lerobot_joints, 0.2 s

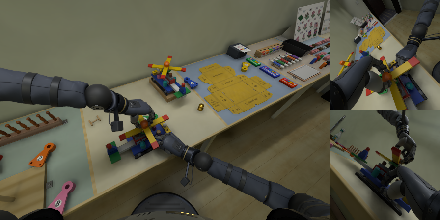R joints 11 36 -61 106 22 7 5, 392 42 32, 39 66 -64, 32 55 77, 6, tips 16 40 123, 23 60 125, 6 62 125, -10 42 60, -21 40 55. L joints 109 46 -127 126 71 -28 26, 424 86 156, 1 -1 -100, -47 88 -1, 24, tips 17 -28 124, 23 -66 125, 5 -67 125, -10 -43 56, -22 -41 51. Torso joints 677. Base. Head 0 52. Camera 124 0 622, 62 0 -78, 0 -100 0
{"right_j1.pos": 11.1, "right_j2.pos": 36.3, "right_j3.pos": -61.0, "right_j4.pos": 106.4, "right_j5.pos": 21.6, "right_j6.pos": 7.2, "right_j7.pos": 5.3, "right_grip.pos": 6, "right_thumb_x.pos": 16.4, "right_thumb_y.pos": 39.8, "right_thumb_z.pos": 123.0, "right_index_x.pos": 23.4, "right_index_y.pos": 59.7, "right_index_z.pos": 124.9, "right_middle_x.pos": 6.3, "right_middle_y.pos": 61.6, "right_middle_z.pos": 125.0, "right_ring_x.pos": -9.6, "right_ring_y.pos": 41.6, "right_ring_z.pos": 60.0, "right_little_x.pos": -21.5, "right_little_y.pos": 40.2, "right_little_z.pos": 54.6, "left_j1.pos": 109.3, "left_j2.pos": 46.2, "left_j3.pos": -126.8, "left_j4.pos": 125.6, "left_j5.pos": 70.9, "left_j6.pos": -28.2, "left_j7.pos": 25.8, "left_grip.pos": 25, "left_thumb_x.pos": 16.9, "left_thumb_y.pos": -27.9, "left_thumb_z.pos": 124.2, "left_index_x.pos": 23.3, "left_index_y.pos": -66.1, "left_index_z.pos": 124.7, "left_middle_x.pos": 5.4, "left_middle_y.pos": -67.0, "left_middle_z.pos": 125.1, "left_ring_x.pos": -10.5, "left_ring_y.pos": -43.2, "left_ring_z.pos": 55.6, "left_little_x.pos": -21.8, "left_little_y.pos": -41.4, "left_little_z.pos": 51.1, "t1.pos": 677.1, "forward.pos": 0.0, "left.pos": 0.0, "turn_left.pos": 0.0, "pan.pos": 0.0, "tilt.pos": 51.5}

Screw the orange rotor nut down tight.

{"right_j1.pos": 11.5, "right_j2.pos": 36.1, "right_j3.pos": -61.4, "right_j4.pos": 105.6, "right_j5.pos": 21.7, "right_j6.pos": 6.7, "right_j7.pos": 5.5, "right_grip.pos": 0, "right_thumb_x.pos": 15.9, "right_thumb_y.pos": 41.1, "right_thumb_z.pos": 122.0, "right_index_x.pos": 23.6, "right_index_y.pos": 57.5, "right_index_z.pos": 124.4, "right_middle_x.pos": 6.0, "right_middle_y.pos": 56.5, "right_middle_z.pos": 123.9, "right_ring_x.pos": -9.7, "right_ring_y.pos": 41.7, "right_ring_z.pos": 59.8, "right_little_x.pos": -21.1, "right_little_y.pos": 40.2, "right_little_z.pos": 55.0, "left_j1.pos": 108.3, "left_j2.pos": 46.5, "left_j3.pos": -125.6, "left_j4.pos": 123.2, "left_j5.pos": 82.4, "left_j6.pos": -27.4, "left_j7.pos": 9.5, "left_grip.pos": 9, "left_thumb_x.pos": 16.9, "left_thumb_y.pos": -58.8, "left_thumb_z.pos": 112.2, "left_index_x.pos": 21.7, "left_index_y.pos": -52.2, "left_index_z.pos": 120.7, "left_middle_x.pos": 5.4, "left_middle_y.pos": -53.2, "left_middle_z.pos": 120.2, "left_ring_x.pos": -10.3, "left_ring_y.pos": -43.1, "left_ring_z.pos": 55.4, "left_little_x.pos": -21.3, "left_little_y.pos": -41.4, "left_little_z.pos": 51.2, "t1.pos": 676.1, "forward.pos": 0.0, "left.pos": 0.0, "turn_left.pos": 0.0, "pan.pos": -0.1, "tilt.pos": 51.3}
